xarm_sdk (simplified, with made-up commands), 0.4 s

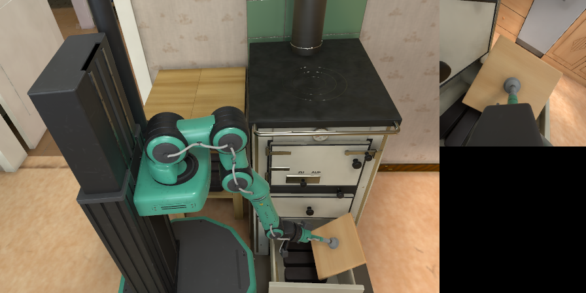R 575 17 364, 85 2 -52, 29 -85 44, 0. Camera 213 -630 1493, -3 74 -68, 100 -3 -8
arm.set_servo_cartesian([574.6, 17.0, 363.5, 139.7, -46.9, 50.4])
arm.set_gripper_position(0)

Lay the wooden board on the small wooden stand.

arm.set_servo_cartesian([571.3, 3.1, 388.9, 143.9, -43.2, 46.4])
